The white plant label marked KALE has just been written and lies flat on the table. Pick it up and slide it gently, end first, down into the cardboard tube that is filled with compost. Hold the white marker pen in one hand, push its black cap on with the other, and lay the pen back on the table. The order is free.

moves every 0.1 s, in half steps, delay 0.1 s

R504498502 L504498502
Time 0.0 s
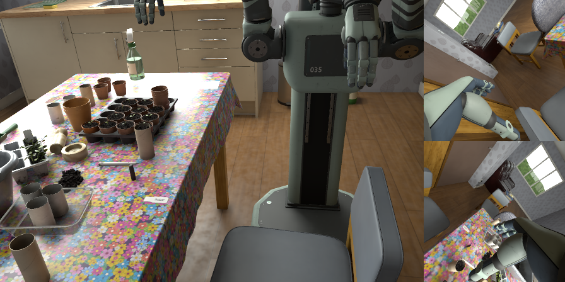C529 R462540486501600501481501402080t513490603i518589604m503590605r489590602e522501529 L558558411500600500520500598080t513510603i518411604m503411605r489410602e614516480

Rm500499500
Ri498500500m500484499r500491501
Ri496500500m500463488r500464495
Ri496500500m501453468r502446473 L501500502
Ri497500500m502465463r502457456
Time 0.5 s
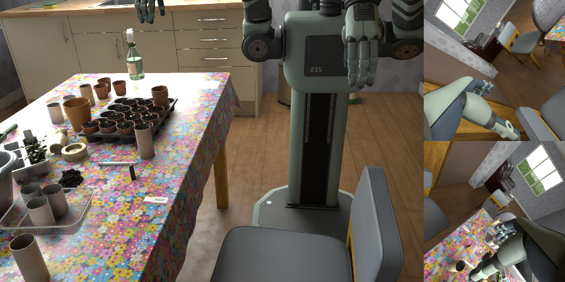C529 R462540486501600501481501402068t513490603i514589604m504552593r489553596e522501529 L558558411500600500520500598080t513510603i518411604m503411605r489410602e614516480

Rr502480461
Rr501497479
Rm500499494
Rm500500496r500500497
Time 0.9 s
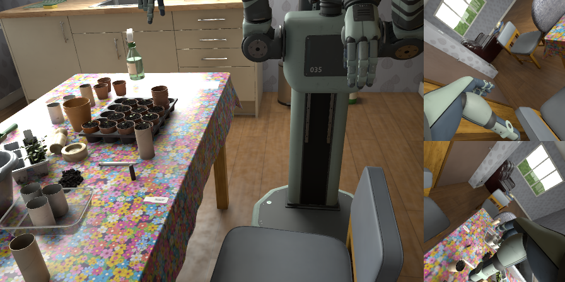C529 R462540486501600501481501402060t513489603i513589604m505537566r492533557e522501529 L558558411500600500520500598080t513510603i518411604m503411605r489410602e614516480

Rm500500497
Li501500500r500509501
Lm501500500r500536496
Li502500500m502500500r502554473
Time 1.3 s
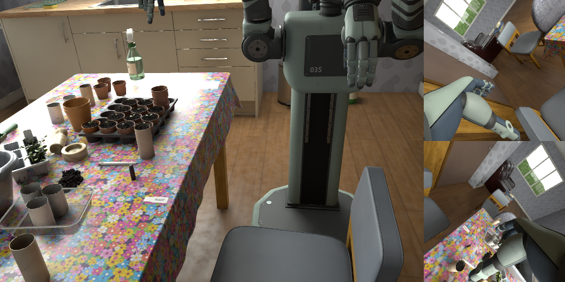C529 R462540486501600501481501402060t513489603i513589604m505537563r492533556e522501529 L558558411500600500520500598080t513510603i518411604m504411605r489423603e614516480

Lr502544457
Lr502520462
hold
Lr500501494
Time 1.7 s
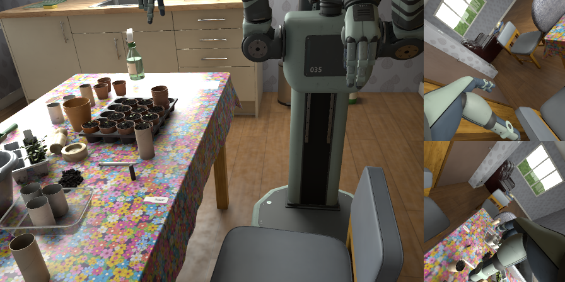C529 R462540486501600501481501402060t513489603i513589604m505537563r492533556e522501529 L558558411500600500520500598080t513510603i520411604m505411605r491467561e614516480

Li500501501r500500496
R494514499500498500500t500504501i500497501 L499502506507496507500t500497501i500506501m500504500
R480540494500496500500t500507501i500493501e487504494 L492510510516488518500t500493501i500510501m500507500
R469566489500492500500t500509499i500490498e477506493 L486518511524480527500t500490501i500511500m500510500
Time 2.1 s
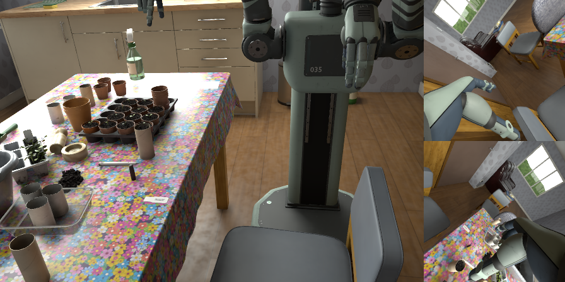C529 R460544485501600501482501402055t513493604i513585605m505537563r492533556e520502528 L557559412493600505516496599079t513508604i520418606m505414605r491467556e615517479

R463582486499490503500t500510494i500490493e464512480 L482524516532476532500t500489500m500511500
R457590485499488503500t500511489i500491489e452520466 L480526517534474535500t500489500i500506499m500511500
R457594485500488500500t500510488i500491489e442526461 L480526517534474535500t500489500i500507500m500511500
R455596486500488500500t500510491i500491493 L481526519534474535500t500489500i500510500m500511500
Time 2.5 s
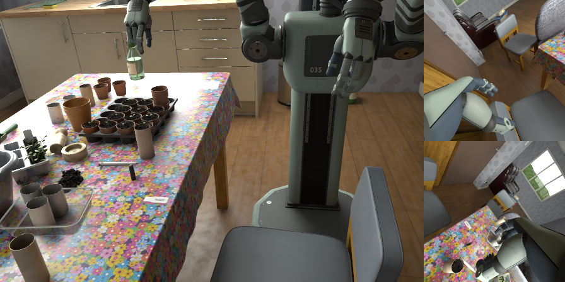C529 R451564481501600500491501400034t513507595i513571595m505537563r492533556e510506523 L551564416466590526501473596053t513494605i520428605m505428605r491467556e619522471

R455596486498488501500t501510496i501490497 L481528519535474537500t500489500i500511500m500511500
R456594483499488503500t501510498i501490499 L481528519534474535500t500499500i500502500m500502500
R456594483501488502500t500504500i500495500 L480528520534474535500t500489499i500504500m500505499r500499498
R457594485500488500500i500495500 L481528522534476535500t500501500m500502500r500500499
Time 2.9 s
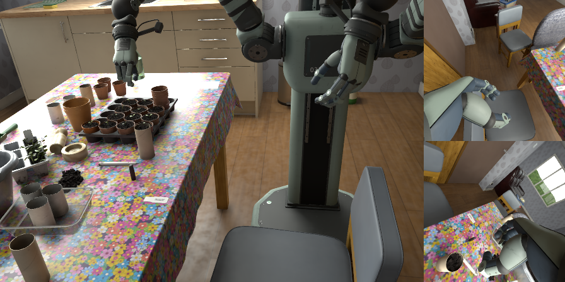C529 R440586478500600501500501400017t514518591i514560591m505537563r492533556e495515517 L545570421437568538494447585037t513486605i520435605m505436605r491466556e629530462

R455594486498490501500 L481530522535476537500t500497500i500505500m500505500
R457596485498490501500t500501500i500498500 L479530523535474537500t500499500i500502500m500501500r500500501
R460596485498488501500t501504500 L479530523534474535500t501483496i499508498m500507498r500500499
R466594488498490501500t500500499i500499499 L477528524534474535500t500499500i500501500m500501500r500500501
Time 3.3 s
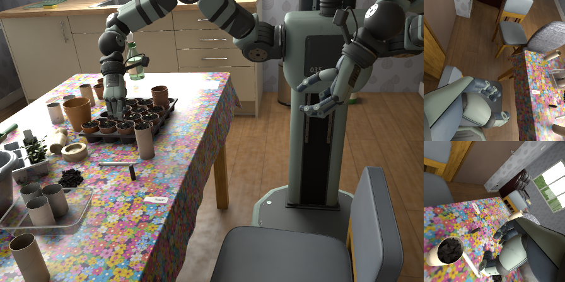C529 R430608474500600500509500400015t514519591i514557592m505536563r492533556e479530514 L539575425415537538497425566026t513479604i519441605m505441605r491466555e640545453

R477588491498494501500t501504498i501495498m500500498r500501499 L477528524534474535500t500497500i500502500m500502500r501500500
R488576496t500501500i500500501m500500499r500501500 L477530524534474535500t499506502i501498501m500498501r500500501
R497560499t500502500i500498500 L477530524535474537500
R501536502501500502500i499502501m500500501 L476530525535474537500
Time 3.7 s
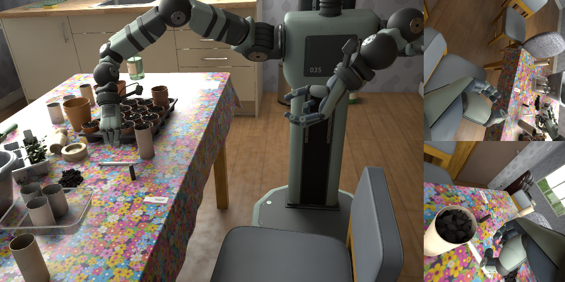C529 R427625473500600500512500401012t514521590i514556592m505536561r491534555e472542513 L533581429403503525508411544025t512479605i520442605m505441605r492466556e647562449

R503512501e497510495 L474530526534474535500t500501500i500499500e506592494
Ri500502500e500506493 L475528528534474535500
L475528528535474537500
R502498503 L472528527534474535500
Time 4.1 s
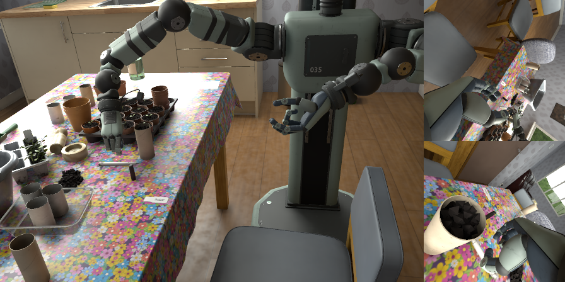C529 R427627473500600500512500401012t514521590i514557592m505536562r491534555e472543512 L527586434404473501527406522027t512480605i520441605m505441605r491466556e648582448

L472528527534476535500
L472526527533476536500
L472526527532476534500
L475522523529478531500
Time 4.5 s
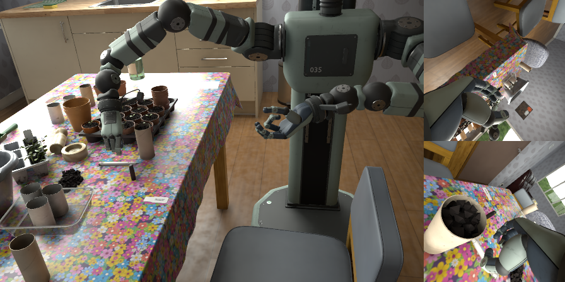C529 R426627473500600500512500401012t514521590i514557591m505536562r491534555e472543512 L521592438416452474549413505027t512480605i520441605m505441605r491466556e642601452

L480516520523482525500
L488510515515488516500
L497504507507494507500
hold
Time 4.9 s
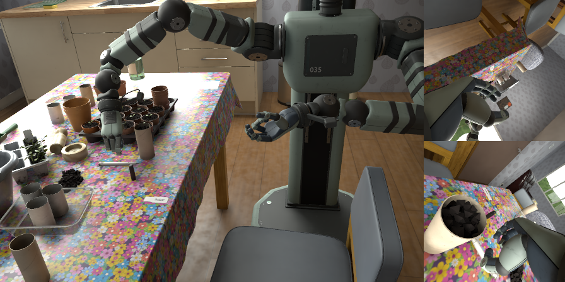C529 R426627473500600500512500401012t514521590i514557591m505536562r491534555e472543512 L518595441426446460559419500027t512480605i520441605m505441605r491466556e637611457

hold
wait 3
R504496502 L504496502
hold
hold
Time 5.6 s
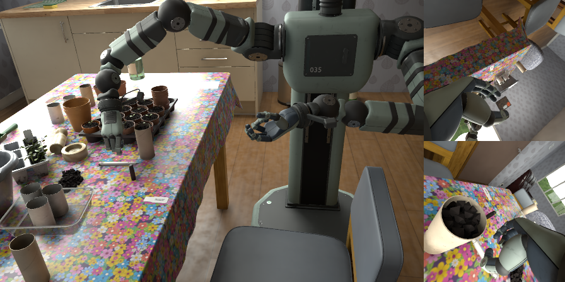C529 R427627473500600500512500401012t514521590i514557591m505536562r491534555e472543512 L518594441426446460559419500027t512480605i520441605m505441605r491466556e637611457

hold
R506508501500508500500
R506518501500516500500
R506522501500520500500
R506522501498520501500
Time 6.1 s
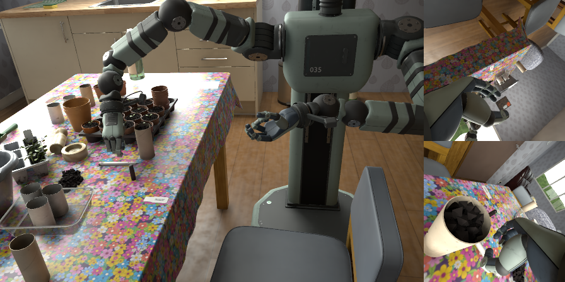C529 R427630473500600500504500400012t514521590i514557591m505536562r491534555e473543510 L518594441426446460559419500027t512480605i520441605m505441605r491466556e637611457

R506522501498516501500
R504520502500510500500
R501512502
R503504501
